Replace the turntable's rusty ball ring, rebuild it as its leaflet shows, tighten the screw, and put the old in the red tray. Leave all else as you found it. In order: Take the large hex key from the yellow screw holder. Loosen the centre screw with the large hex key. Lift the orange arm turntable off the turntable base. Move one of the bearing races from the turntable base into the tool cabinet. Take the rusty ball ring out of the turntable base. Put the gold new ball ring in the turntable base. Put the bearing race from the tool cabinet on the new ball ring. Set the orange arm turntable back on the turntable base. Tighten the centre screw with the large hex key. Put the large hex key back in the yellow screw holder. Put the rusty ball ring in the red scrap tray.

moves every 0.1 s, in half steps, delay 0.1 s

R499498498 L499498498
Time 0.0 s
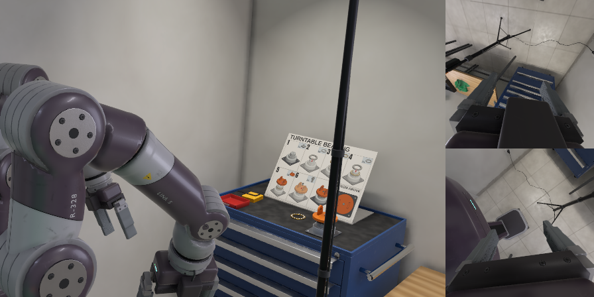C513 R485617439479592533592508538094e456525381 L443625535537593500433526569094e406529482

E493510
E477535
E458566
E444588
E442590
E456568
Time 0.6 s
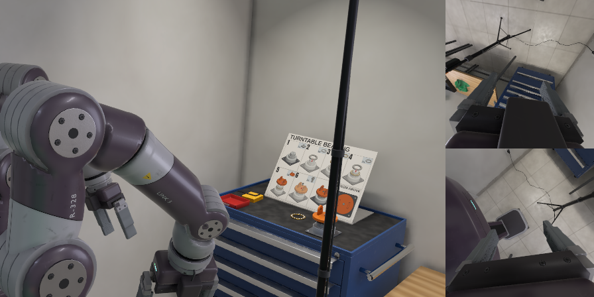C513 R484617439479592533592508538094e456525381 L443625535537593500433526569094e406529482

hold
hold
hold
hold
hold
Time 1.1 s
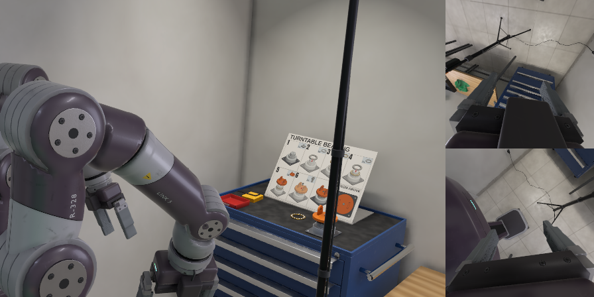C513 R484617439479592533592508538094e456525381 L443625535537593500433526569094e406529482

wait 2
B502502500
B506507502
B512514503
R500500506 L500502506 B518521505
B524527506
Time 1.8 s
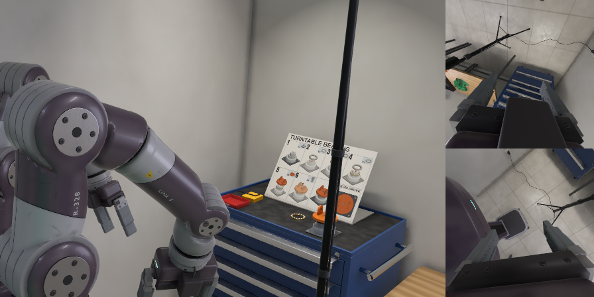C513 R484616444479592533592507538094e456525385 L443625539537593501433526569094e406529485

B529533508
B534539509
B537544510
B541549511
B543551512
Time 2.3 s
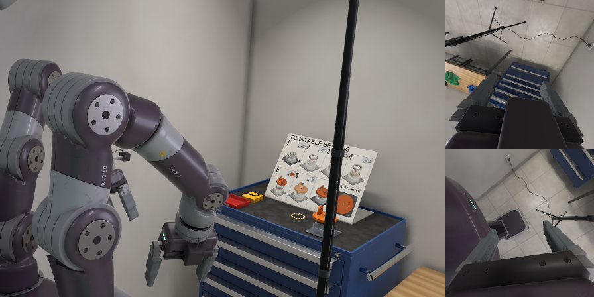C513 R484617472478592532591508541094e457525410 L439625566537593502430526567094e404529509

B546554512
B547555512
B547555512
B546554513
B545552512
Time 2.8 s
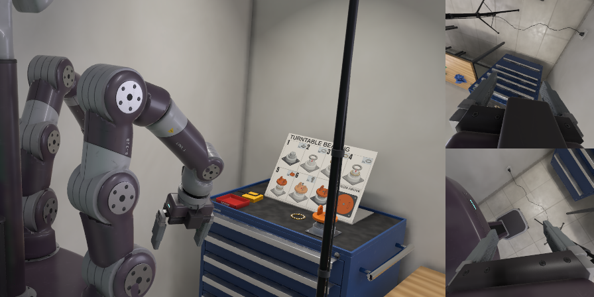C513 R481617513476592531589508545094e457525448 L432626605536593503427526564094e399529545

B543550512
B541547511
B537543510
B532538508
B527532507
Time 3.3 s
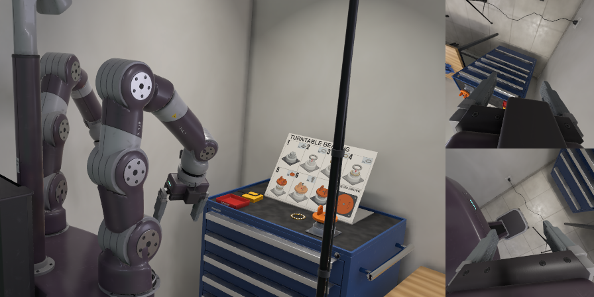C513 R476617549475592530587508549094e455525484 L424626638536593504425526561094e394529578

B522526506
B517519505
B510512503
hold
hold
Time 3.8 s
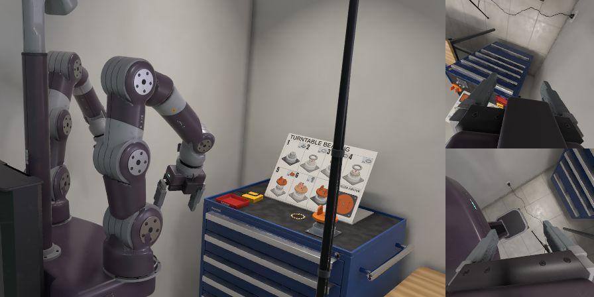C513 R474617564475592529586508550094e454525500 L420626652536593505424526559094e391529593

hold
B502500500
B508501500
B517501500
B526501500
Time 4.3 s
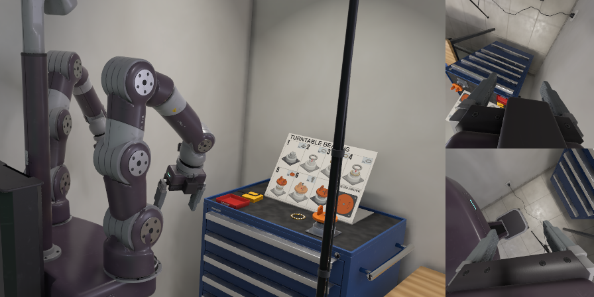C513 R475616564475592530586507550094e455525502 L421625652536593506424526560094e391529595

B534500500
B542501501
B549501501
B555501500
B560501500
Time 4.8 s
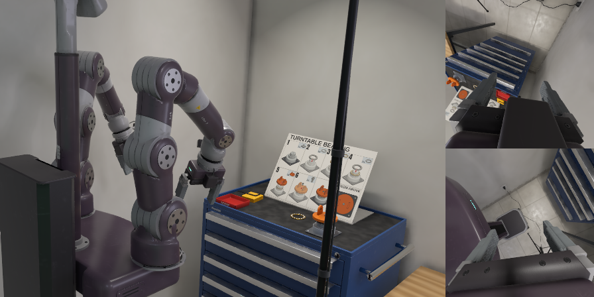C513 R489617580475592530586507550094e467525516 L434625668536593506424526559094e403529609

B565502501
B568502501
B571502500
B571501500
B571501501
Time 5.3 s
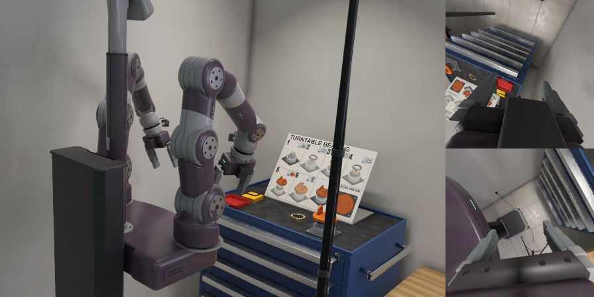C513 R512617607475592529586508551094e489525542 L457625696536593506424526559094e425529635

B569502501
B567502500
B564501500
B558501501
B552502501
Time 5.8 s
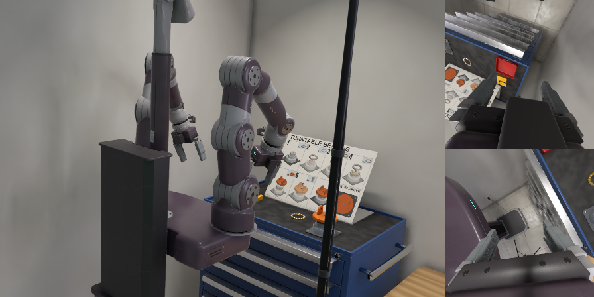C513 R535617634474592529586508551094e512525569 L480626723536593505424526559094e449529662

B546501500
B539501500
B532501500
B522501500
B513500500
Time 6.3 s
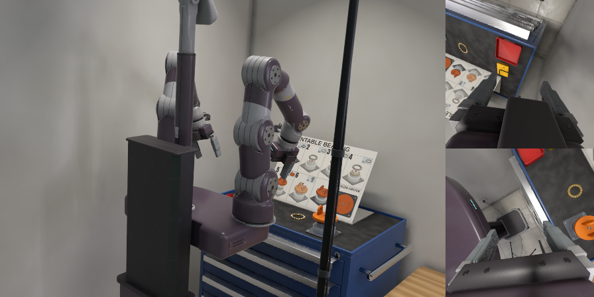C513 R548617650474592529586508551094e527525587 L494626739536593505424526559094e463529680

hold
hold
hold
hold
hold
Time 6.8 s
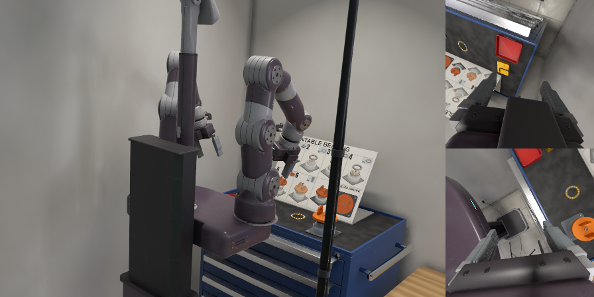C513 R549616651475592530586507551094e529525589 L494625739536593506424526559094e465529682

hold
hold
hold
hold
R500494497 L500492497
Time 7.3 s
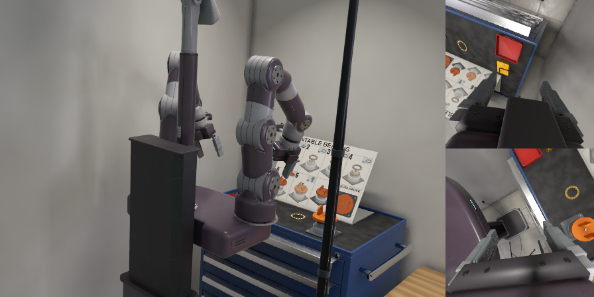C513 R549617652474592529586508551094e529525589 L495625740536593506424526559094e465529682

R502482499e500482500 L500480500e500482500
R500464500e501464502 L500464500e501466502
R499450498e499454498 L499452498e500454500
R499446498e496456495 L500446497e499454496
R500448497e498458497 L500448497e499456496
